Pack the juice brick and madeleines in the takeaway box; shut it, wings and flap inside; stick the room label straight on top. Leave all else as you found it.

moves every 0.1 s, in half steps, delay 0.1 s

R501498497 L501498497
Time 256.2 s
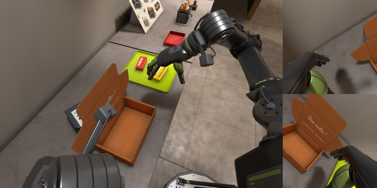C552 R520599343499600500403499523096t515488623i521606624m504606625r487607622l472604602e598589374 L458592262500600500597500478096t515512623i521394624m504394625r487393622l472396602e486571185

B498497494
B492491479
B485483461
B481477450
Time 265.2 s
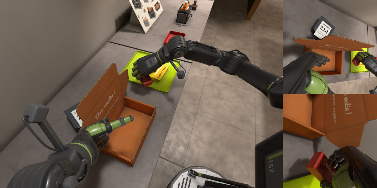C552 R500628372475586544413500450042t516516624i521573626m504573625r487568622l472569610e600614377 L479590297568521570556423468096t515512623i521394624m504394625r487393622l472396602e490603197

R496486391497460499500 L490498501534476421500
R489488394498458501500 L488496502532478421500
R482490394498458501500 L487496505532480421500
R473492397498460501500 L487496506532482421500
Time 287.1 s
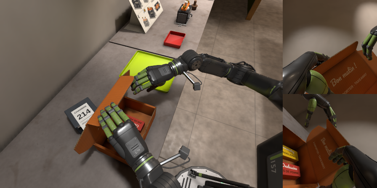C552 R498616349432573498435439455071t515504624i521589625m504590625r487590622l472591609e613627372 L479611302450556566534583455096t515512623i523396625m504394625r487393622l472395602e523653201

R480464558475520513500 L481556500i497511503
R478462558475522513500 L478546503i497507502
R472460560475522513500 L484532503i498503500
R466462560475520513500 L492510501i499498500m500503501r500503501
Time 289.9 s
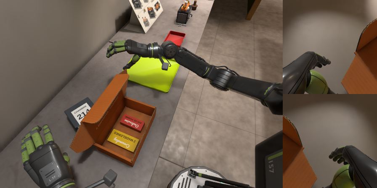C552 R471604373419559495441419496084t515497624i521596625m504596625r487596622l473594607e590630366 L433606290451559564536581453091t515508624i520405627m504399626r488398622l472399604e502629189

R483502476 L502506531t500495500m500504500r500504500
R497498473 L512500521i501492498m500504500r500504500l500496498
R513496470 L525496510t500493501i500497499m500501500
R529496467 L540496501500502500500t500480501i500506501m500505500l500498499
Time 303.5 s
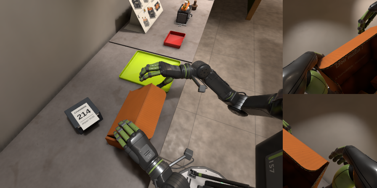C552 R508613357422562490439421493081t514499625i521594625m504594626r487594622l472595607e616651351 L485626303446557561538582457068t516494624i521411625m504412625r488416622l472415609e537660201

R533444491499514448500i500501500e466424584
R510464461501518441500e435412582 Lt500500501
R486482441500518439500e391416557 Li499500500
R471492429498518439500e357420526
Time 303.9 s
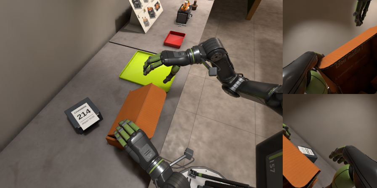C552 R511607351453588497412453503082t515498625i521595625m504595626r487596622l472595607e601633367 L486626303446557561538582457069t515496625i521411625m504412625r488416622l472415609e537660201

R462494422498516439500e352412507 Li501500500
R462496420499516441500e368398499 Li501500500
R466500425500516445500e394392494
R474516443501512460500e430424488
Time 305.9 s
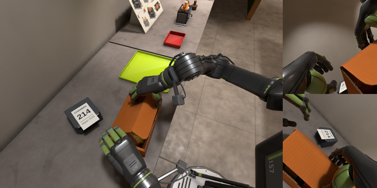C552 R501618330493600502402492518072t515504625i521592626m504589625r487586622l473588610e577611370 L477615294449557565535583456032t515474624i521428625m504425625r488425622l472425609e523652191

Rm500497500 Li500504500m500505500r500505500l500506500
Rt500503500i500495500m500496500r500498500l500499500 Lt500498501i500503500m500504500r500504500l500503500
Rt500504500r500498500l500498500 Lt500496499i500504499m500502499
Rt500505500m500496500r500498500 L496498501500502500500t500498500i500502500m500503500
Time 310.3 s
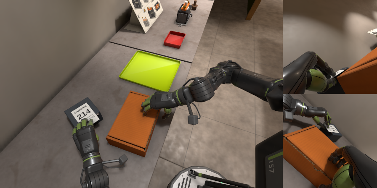C552 R511639328480598504404479517064t516507624i521585626m503586625r487580622l472582610e597623372 L443640319470549582520587455001t515463625i521448626m504446626r488447621l472447609e499627206

R502508499 L502496499t502478491i499511495m500507497r500502499
L502482499i499510494r500502499
Rm501495501 L502464499t503481492m501506497
L502444499i499512494
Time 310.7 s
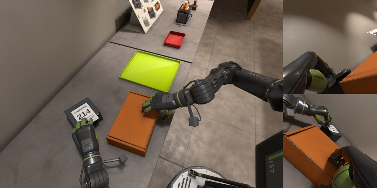C552 R511639328478598504404478517063t516507624i521585626m504585625r487580622l472582610e597624372 L443637320470549582520587455000t515458623i521448625m504448625r488450621l472450609e498626205

L501430497t502485494
L501422497
L499418498t501486494m500507496
Rm500495501 L500430500
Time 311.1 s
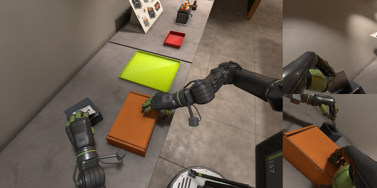C552 R511639328478597505404478517063t516507624i521585626m504585625r487580622l472582610e597624372 L443621319470549582520587455000t516457623i522448625m505447625r488450620l472450609e495619202

L502450499
Rm500494501 L502474499
hold
Rm500494500
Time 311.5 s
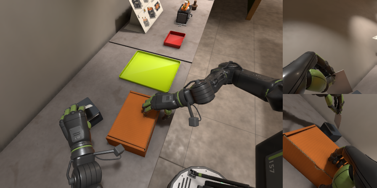C552 R511639328478597505404478517063t516507624i521585626m504585625r487580622l472582610e597624372 L443614319470549582520587455000t516458623i522448625m504448625r488450620l472450609e494615202

hold
hold
hold
Le503508503
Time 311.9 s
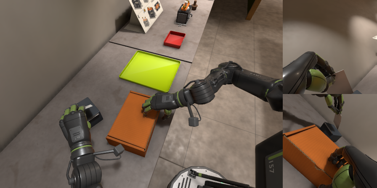C552 R511639328478597505404478517062t516507624i521585626m504584625r487580622l472582610e597624372 L443614319470549582520587455000t516458623i522448625m504448625r488450620l472450609e494616202

hold
hold
Le503508503
hold
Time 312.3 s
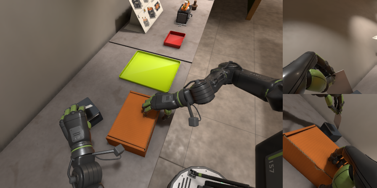C552 R511639328478597505404478517063t516507624i521585626m504584625r487580622l472582610e597624372 L443614320470549582520587455000t516458623i522448625m504448625r488450620l472450609e494617202

Lt502486494i498513494
Le503508503
hold
hold
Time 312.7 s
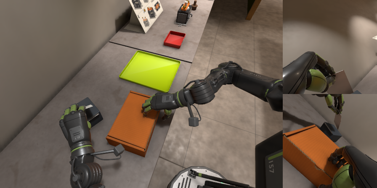C552 R511639328478597505404478517063t516507624i521585626m504584625r487580622l472582610e597624372 L443614319470549582520587455000t516458623i523448625m504448625r488450620l472450609e495619202

Le504510505
hold
R504500499t499505500i500496500m500493500r500495499l500497500 L511498501502496499500
R502482499m500494500 L537498502504490501500
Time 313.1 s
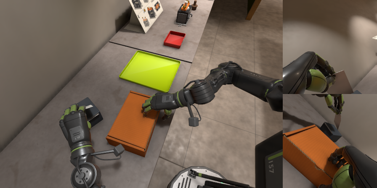C552 R511638328479598505404478517061t515508624i521584626m504584625r487579622l472582610e597624372 L444614320469549582521587456000t516458623i523448625m504448625r488450620l472450609e495620203

R493464509499496496500t500505500i500496500r500495500l500497500 L565500503504482501500e509516482
R474452528500488494500t500505500i500496500m500495500r500495500l500497500 L589498505509474501500e510516486
R456454545499482490500t500505500i500495500m500495500r500495500l500497500 L604498506511468501500e516530505
R447462554498478488500t500505500i500495500m500495500r500495500l500496500 L609502509510466499500t502486494m500508495e526546525
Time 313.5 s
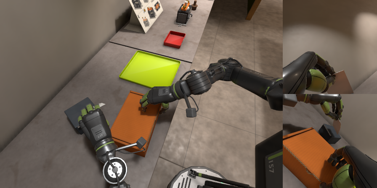C552 R506630333484599502402484509047t515515625i521578626m504575625r487572621l472577610e593617374 L461614321454544577528590465000t516458623i523448625m504448625r488450620l472450609e498625200

R444470558500476487500t500505500i500494500m500495500r500495500l500496500 L610504511508468499500e533556546
R444472558500476487500t500505500i500494500m500495500r500495500l500496500 L608502511509468501500e542562562
R449474549501478489500t500505500i500494500m500495500r500495500l500496500 L604502508509468501500e553562573
R461478539501484491500t500505500i500493500m500495500r500495500l500495500 L600502508509468501500e560556576
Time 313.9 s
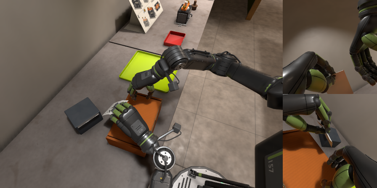C552 R494625346494600499401494492035t515520625i521571626m504569625r487566621l472572610e585611373 L483615323437539567535591479000t516458623i523448625m503448624r488450620l472450609e507638212

R472488518501490496500t500505500i500493500m500495500r500495500l500495500 L589514507508472499500e562548570
R478496484t500505500i500493500m500495500r500495500l501494500 L565532505506480500500e554538545
R477506453t500505500i501493500m500495500r500495500l501494500 L540548501503488501500e540530518
R471516429502500499500t500505500i501493500m500495500r500495500l500494500 L522552497e525522500
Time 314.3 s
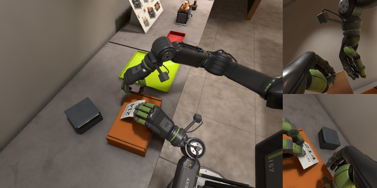C552 R488624344496600499401496487021t515526625i521562626m504563625r487560622l473565610e578610371 L497622323427536558537592489000t516458623i523448625m503448624r488450620l472450609e518647221

R471526423t500506500i500493500m500495500r500495500l500494500 L515548495e518516492
R478534438t500506500i500493500m500495500r500495500l500494500 L516540492e514514491
R489540457t500506500i500493499m500495500r500495500l500494500 L517530494
R497536478t500506500m500495500r500496500l500494500 L509516497
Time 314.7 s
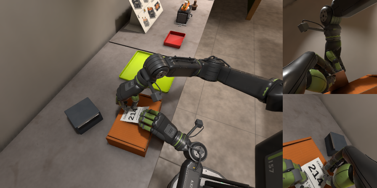C552 R483632331497600500401497487007t515533625i521553626m504557625r487553622l472558610e572614366 L500631322427536558537592489000t516458623i523448625m503448624r488450620l472450609e522650220

R501530491t500506500m500495500l500495499 L504502499t502486495i497513494
R501528496t500506500i500499500m500495500
R501524497t500506500l500499500
R501524497t500504499i500498500
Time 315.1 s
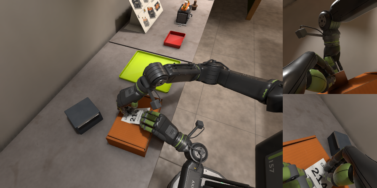C552 R483635330496600499401496487000t515538625i521551625m504551626r487551622l472553609e573616365 L501632322427536558537592489000t515459623i522449625m503448624r488450620l472450609e522650220

Rt501511496i499495498m500497498
Rt501515494i499492497m501497498
Rt503524490i499489495m501495497
Lt502491497i498508497m501504498
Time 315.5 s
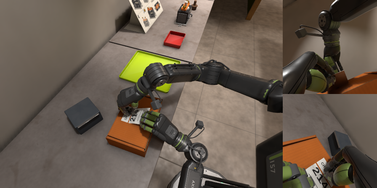C552 R483636330496600499401496487000t514541624i521549625m504548624r487551622l472553609e572616365 L501632322427536558537592489000t515459623i522449625m503449624r488450620l472450609e522650220

R499518498 Lt500498500i500501500m500501500
Rt503520491i498491496 Lt500502500i501498500m500498500r500498500l500498500
Rt503520492 Lt500504500i501496500m499496500r500496500l500496500
L501498497t500507500i500491500m500491500r500492500l499489501
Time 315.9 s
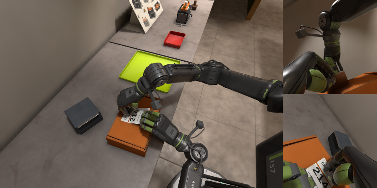C552 R483636330496600500401496487000t514543623i522549625m505548624r487551622l472553609e572616365 L501631322427536558537592489000t515462624i522447625m503447624r488448620l473448609e522650220

Ri498490496 Lt500508500r500491501l499491500
L502498499t500507500i499495500r500493501l500494500
Lt500505500r500496501l501495500
Rt503518493i497491496m500497499 L501498497
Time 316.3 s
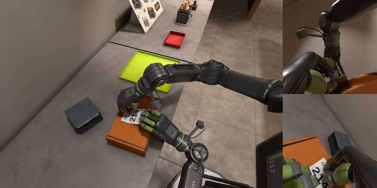C552 R483636330496600500401496487000t514543624i523549625m505549624r487551622l472553609e572616365 L501631322427536558537592489017t514471624i521439625m503439625r488439621l472439609e522650220

Rt503517493 L503498497t501501500m501500500
Ri498492496 Lt501499500
Rt503516493 L503498497t501498500
Rt503517493i500490496 Lt502497500
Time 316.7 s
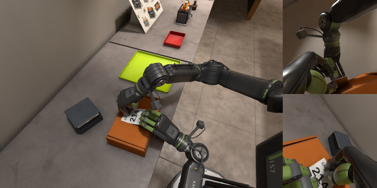C552 R483636330496600499401496487000t514543624i521550625m504549625r487551622l472553609e572616365 L502631322427536558537592489019t514473625i521439625m504439625r488439621l473436609e522650220

Rt503520492i499489496m500496498 L503498497t502496499
hold
Ri498490495 Lt502496499
Rt503512495i499493497m500498499 L503496497
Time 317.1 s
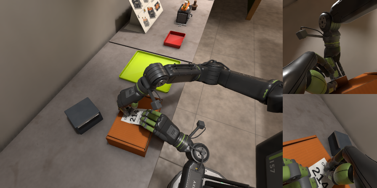C552 R483636330496600499401496487000t514543624i521550625m504549624r487551622l472553609e572616365 L502631322427536558537592489017t515471624i521439625m504439625r488439621l473436609e522651220

R498516501 Lt502496500
Rt503516494i499491497m501497499
Rt503521491i499489495m501496498 L503498497
hold
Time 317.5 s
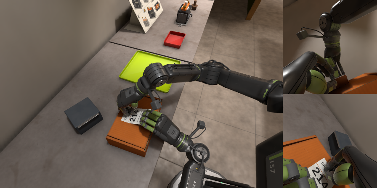C552 R483636330496600499401496487000t514543624i522549625m504549625r487551622l472553609e572616365 L502631322427536558537592489015t515469624i521439625m504439625r488439621l473436609e523651220

Rt502514495i499493497m500498499
Rt503516493i497492496m500497498
Rt503517493
L501498497
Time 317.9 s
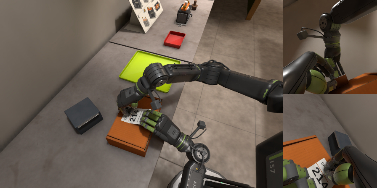C552 R483636330496600499401496487000t514543624i521550625m504549624r487551622l472553609e572616365 L502631322427536558537592489014t515468624i521439625m504439625r488439621l473436609e523651220

Rt504520492i499489496m501496498 Lt501500499
L504498499
Rt504519492
Rt503514494i499492496m500497498 L503496497
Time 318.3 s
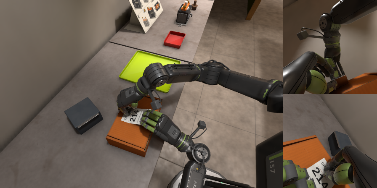C552 R483636330496600499401496487000t514544624i521550626m505549625r487551622l472553609e572616365 L503631322427536558537592489016t515470624i521439625m504439625r488439621l473436609e523651220

Rt503513495m500497499 L503496497t501498500
Rt503515494i499491496 L505498496
Rt504520491i499489495m500496498 L505498496
hold
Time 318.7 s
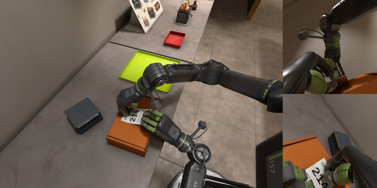C552 R483636330496600499401496487000t514543624i520550625m504549625r487551622l472553609e572616365 L503631322427536558537592489016t515470624i521439625m504439625r488439621l473436609e523651220

L503496497
hold
Lt500498500
hold
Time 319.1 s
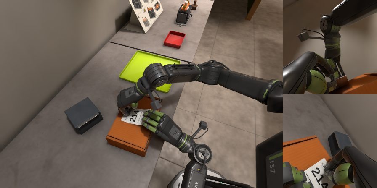C552 R483636330496600499401496487000t513544623i520550625m504549625r487551622l472553609e572616365 L504631321427536558537592489014t516468624i521439625m504439625r488439621l473436609e523651220

hold
hold
hold
L496500499
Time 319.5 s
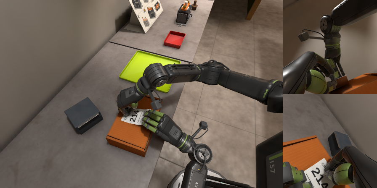C552 R483636330496600499401496487000t513544623i520550625m504549625r487551622l472553609e572616365 L504631321427536558537592489014t515468624i521439625m504439625r488439621l473436609e523651220

hold
L496500499
L497500499
hold
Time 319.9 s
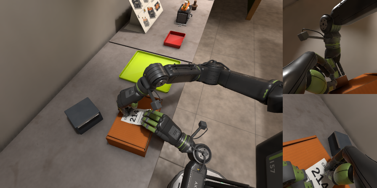C552 R483636330496600499401496487000t513544623i520550625m504549625r487551622l472553609e573616365 L503631322427536558537592489014t515468624i521439625m504439625r488439621l473436609e523651219

L501500497
L518496492
L538492482
R506504500500500500500 L539484459e507508478
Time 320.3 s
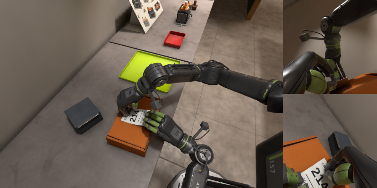C552 R483636330496600499401496487000t513544623i520550625m504549625r487551622l472553609e573616365 L508630320427536558537592489014t515468624i521439625m504439625r488439621l473436609e525652219

R516490497501500504500 L525478432e495504455
R534486488499500509500t504519492i500488495 L502474415e485500433
R552490480499500515500 L486472405e478492419
R545506482498500513500 L479470403e476484413
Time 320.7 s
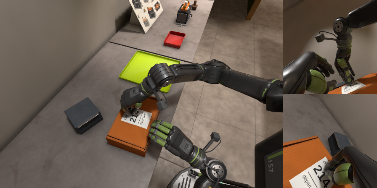C552 R489635328489599499401489487000t513545623i520551625m504550625r487551622l472553609e579618368 L509625303427536558537592489014t515468624i521439625m504439625r488439621l473436609e522652205

R524522490498500507500t504518492 L478470406e478478412
R507520495 L480476422e484478423
L482484443e489480443
R507502495 L489490468
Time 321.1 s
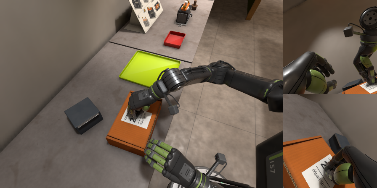C552 R492636327485599498402485487000t513546623i520552626m504550625r487551622l472553609e583620369 L505620286427536558537592489014t515468624i521439625m504439625r488439621l473436609e518648189

R516488492
R533486486
R547492484 L504498499
R540510486
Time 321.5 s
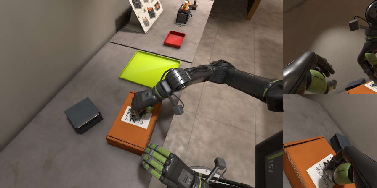C552 R498635324486599498402486487000t513546623i520552626m504550625r487551622l472553609e586620370 L504620285427536558537592489014t515468624i521439625m504439625r488439621l473436609e518647187

R518522492
R505520496
hold
R501514497
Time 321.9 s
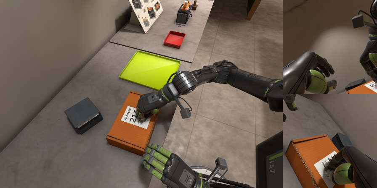C552 R501637324485599498402485487000t513546623i520552626m504550625r487551622l472553609e589621371 L505620285427536558537592489014t515468624i521439625m504439625r488439621l473436609e518647187

hold
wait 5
R504490499t504515494i500489496m500496498r500501500l500501500 Lt500510500i500490500m500490500r500490500l500491500
R510464503t503500499i500502500m500507501r500510501l499508501 Lt500518500i500482500m500485500r500487500l499484500
R529444524t502479502i501520502m499522503r500521501l498518501 L502498499m500485500l500485500
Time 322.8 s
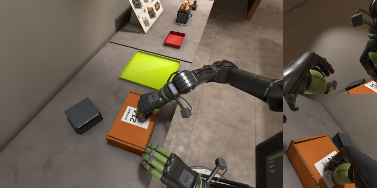C552 R501634324486599498402486487000t514546623i522552626m504552625r487553622l472555610e588619371 L504620285427536558537592489031t515476625i521430625m504430625r488430622l473428610e518647187

R553444543t502472502i501528501m500523501r500524500l501522500 Lm500490501r500490500l500490499
R568448555t500472501i500521499m501515499r501515499l501517499 Li500497500r500493500
R572452555i499511498m501511498r500510499l501511499 Lm500498500
R570456556l501507499
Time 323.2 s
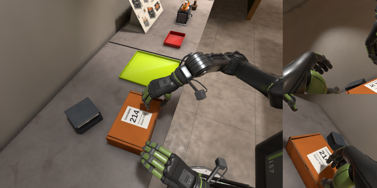C552 R515623335486599498402486487045t515516624i522578626m504575625r488577622l472578610e602611378 L505620285427536558537592489050t515485624i521421625m504421626r488421622l473418609e518647187

R565458554t500498500
R553464543e576454512
R540472531
R522484514
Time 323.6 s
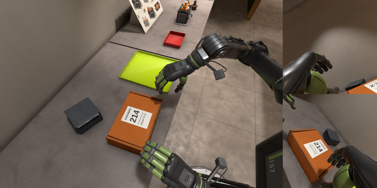C552 R527615345486599498402486487050t515514624i521579625m504579625r487580622l473582609e619602381 L505620285427536558537592489050t515486624i521421625m504420625r488420621l473418609e518647187

hold
hold
hold
hold
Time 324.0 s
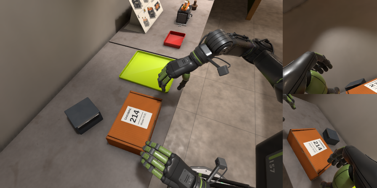C552 R528615346486599498402486487050t515514624i521579625m504579625r487580622l473582609e620601381 L505620285427536558537592489050t515486624i521421625m504420625r488420621l473418609e518647187

hold
R501498497
L502498495
hold
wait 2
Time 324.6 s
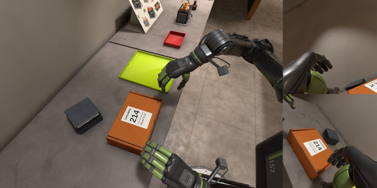C552 R528615346486599498402486487050t515514624i521579625m504579625r487580622l473582609e620601381 L505620285427536558537592489050t515486624i521421625m504420625r488420621l473418609e518647187

hold
hold
hold
hold
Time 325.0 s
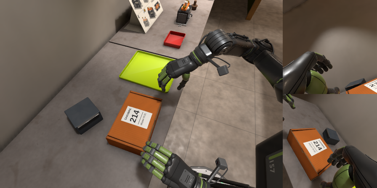C552 R528615346486599498402486487050t515514624i521579625m504579625r487580622l473582609e620601381 L505620285427536558537592489050t515486624i521421625m504420625r488420621l473418609e518647187

hold
hold
hold
hold
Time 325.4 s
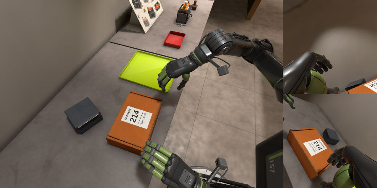C552 R528615346486599498402486487050t515514624i521579625m504579625r487580622l473582609e620601381 L505620285427536558537592489050t515486624i521421625m504420625r488420621l473418609e518647187

done
